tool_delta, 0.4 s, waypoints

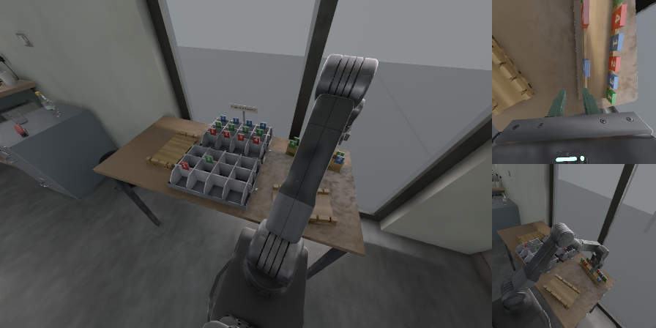R 427 544 628, -1 100 0, 49 0 87, 32. Base. Head 19 46. Camera 691, 0 72 69, 100 0 0

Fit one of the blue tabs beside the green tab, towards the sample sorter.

R438537512500499502500 E500500
